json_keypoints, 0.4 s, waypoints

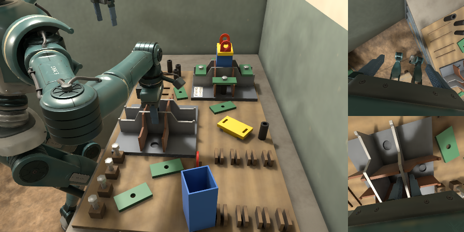R 247 -391 90, 1 0 -100, -76 -65 0, 20. L 404 102 266, 0 0 -100, 0 -100 0, 110. Base. Camera -110 -890 549, 52 61 -60, 73 -68 -5
{"right": {"points": [246.0, -390.4, 210.2, 261.8, -377.9, 90.2, 231.6, -403.9, 90.2]}, "left": {"points": [404.0, 101.9, 386.1, 404.1, 36.9, 266.1, 403.9, 166.9, 266.1]}, "base": [0.0, 0.0, 0.000]}

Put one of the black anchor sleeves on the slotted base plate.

{"right": {"points": [289.1, -440.2, 264.0, 316.0, -422.6, 144.0, 263.6, -459.0, 143.9]}, "left": {"points": [403.9, 102.0, 386.3, 404.0, 37.0, 266.3, 403.9, 167.0, 266.3]}}
